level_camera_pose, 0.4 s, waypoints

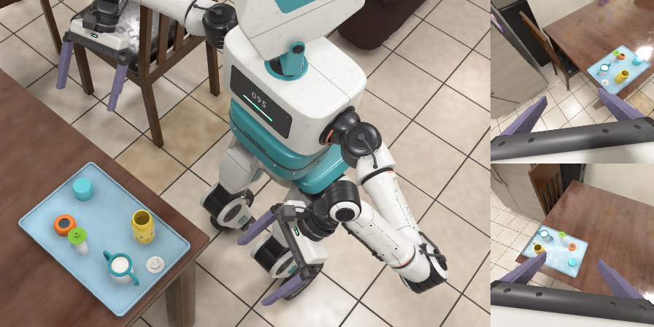R -293 1195 906, -24 81 -53, -91 0 42, 128. L 111 1194 475, -55 81 -21, -36 0 93, 128. Base. Camera 1571, 6 85 52, 100 -7 0
R427799477476581447409500542128 L528799369445581479464500593128 B500500500

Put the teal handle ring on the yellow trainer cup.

R427799477476581446409500541128 L528798369446581478463500593128 B528499458
